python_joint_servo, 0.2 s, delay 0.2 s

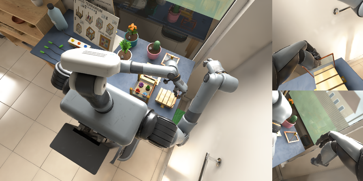R joints 8 25 17 127 43 -86 -26, 543 -341 1173, 33 -8 -94, 80 54 24, 51, tips 17 13 123, 27 80 124, 6 80 124, -13 40 66. L joints 50 -1 -61 75 74 -58 -17, 395 -273 989, -33 -11 -94, -4 99 -11, 0, tips 16 -39 123, 24 -54 125, 6 -53 124, -13 -40 65. Torso joints 817. Base. Camera -15 -147 1924, 31 14 -94, 47 -88 3
right.servo_j([0.136, 0.432, 0.291, 2.223, 0.752, -1.497, -0.462])
right.gripper.move(0.051)
right.move_thumb(0.017, 0.013, 0.123)
right.move_index(0.027, 0.080, 0.124)
right.move_middle(0.006, 0.080, 0.124)
right.move_ring(-0.013, 0.040, 0.066)
left.servo_j([0.870, -0.012, -1.067, 1.301, 1.296, -1.014, -0.304])
left.gripper.move(0.000)
left.move_thumb(0.016, -0.039, 0.123)
left.move_index(0.024, -0.054, 0.125)
left.move_middle(0.006, -0.053, 0.124)
left.move_ring(-0.013, -0.040, 0.065)
torso.move(0.817)
base.move(0.000, 0.000, 0.000)

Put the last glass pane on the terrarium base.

right.servo_j([0.135, 0.432, 0.290, 2.225, 0.751, -1.497, -0.461])
right.move_index(0.026, 0.080, 0.124)
left.servo_j([0.900, 0.022, -1.033, 1.405, 1.288, -1.070, -0.217])
left.move_thumb(0.020, -0.066, 0.110)
left.move_index(0.023, -0.038, 0.118)
left.move_middle(0.006, -0.041, 0.117)
left.move_ring(-0.013, -0.040, 0.061)
